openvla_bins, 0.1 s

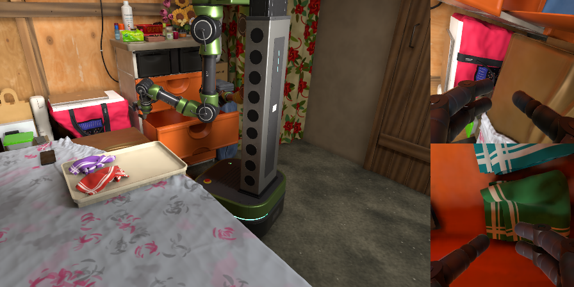R -30 -113 2115, -13 97 23, 84 -2 55, 27, tips 0 -23 145, 12 22 146, -12 22 147. L -440 -180 1687, -52 19 83, 44 90 7, 21, tips 0 20 145, 12 -18 147, -12 -18 147. Base. Camera 1192, 0 -91 -41

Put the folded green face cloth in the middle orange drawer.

130 136 129 125 128 128 61 128 128 128 128 128 128 128 128 128 128 128 128 128 128 128 41 128 128 128 128 128 128 128 128 128 128 128 128
